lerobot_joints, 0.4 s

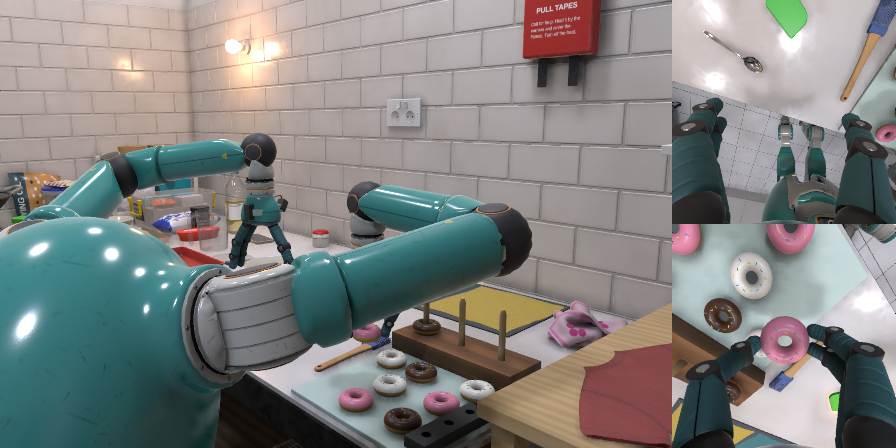R joints 120 63 -74 107 100 -91 -49, 498 -123 859, 1 2 -100, -50 87 1, 48, tips 0 -33 145, 12 32 146, -12 32 146. L joints 131 64 -76 100 -72 97 -24, 509 134 940, 0 0 -100, 0 -100 0, 126, tips 0 75 145, 12 -74 147, -12 -74 147. Torso joints 326. Base. Camera -360 -654 1246, 81 56 -19, 57 -82 -2
{"right_j1.pos": 120.0, "right_j2.pos": 63.2, "right_j3.pos": -73.5, "right_j4.pos": 106.9, "right_j5.pos": 99.9, "right_j6.pos": -90.7, "right_j7.pos": -48.9, "right_grip.pos": 38, "right_thumb_x.pos": 0.0, "right_thumb_y.pos": -33.0, "right_thumb_z.pos": 145.3, "right_index_x.pos": 11.5, "right_index_y.pos": 32.2, "right_index_z.pos": 146.0, "right_middle_x.pos": -11.5, "right_middle_y.pos": 32.3, "right_middle_z.pos": 146.2, "left_j1.pos": 131.2, "left_j2.pos": 64.2, "left_j3.pos": -75.7, "left_j4.pos": 99.6, "left_j5.pos": -71.7, "left_j6.pos": 97.1, "left_j7.pos": -23.9, "left_grip.pos": 100, "left_thumb_x.pos": 0.0, "left_thumb_y.pos": 75.1, "left_thumb_z.pos": 145.4, "left_index_x.pos": 11.5, "left_index_y.pos": -74.0, "left_index_z.pos": 146.6, "left_middle_x.pos": -11.5, "left_middle_y.pos": -74.0, "left_middle_z.pos": 146.6, "t1.pos": 326.1, "forward.pos": 0.0, "left.pos": 0.0, "turn_left.pos": 0.0}

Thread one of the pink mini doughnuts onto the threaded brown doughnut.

{"right_j1.pos": 125.3, "right_j2.pos": 60.1, "right_j3.pos": -73.8, "right_j4.pos": 89.6, "right_j5.pos": 102.3, "right_j6.pos": -96.3, "right_j7.pos": -61.5, "right_grip.pos": 26, "right_thumb_x.pos": 0.0, "right_thumb_y.pos": -29.9, "right_thumb_z.pos": 144.7, "right_index_x.pos": 11.5, "right_index_y.pos": 30.8, "right_index_z.pos": 146.4, "right_middle_x.pos": -11.5, "right_middle_y.pos": 29.9, "right_middle_z.pos": 145.8, "left_j1.pos": 131.2, "left_j2.pos": 64.2, "left_j3.pos": -75.7, "left_j4.pos": 99.6, "left_j5.pos": -71.7, "left_j6.pos": 97.1, "left_j7.pos": -23.9, "left_grip.pos": 100, "left_thumb_x.pos": 0.0, "left_thumb_y.pos": 75.1, "left_thumb_z.pos": 145.4, "left_index_x.pos": 11.5, "left_index_y.pos": -74.0, "left_index_z.pos": 146.6, "left_middle_x.pos": -11.5, "left_middle_y.pos": -74.0, "left_middle_z.pos": 146.6, "t1.pos": 326.4, "forward.pos": 0.0, "left.pos": 0.0, "turn_left.pos": 0.0}
